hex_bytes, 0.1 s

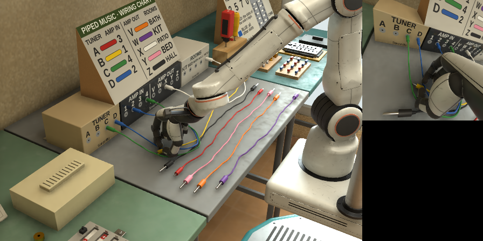R -49 800 1123, -17 98 -8, -49 -1 87, 2, tips 25 54 153, 25 90 156, 9 64 89, -14 61 80, -31 60 72. Base. Camera 800, 0 52 85, 100 0 0

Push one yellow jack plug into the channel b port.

8117FE797800800800FC07F37F78047F28077FC80080081C8007F581B8017F480F800800800
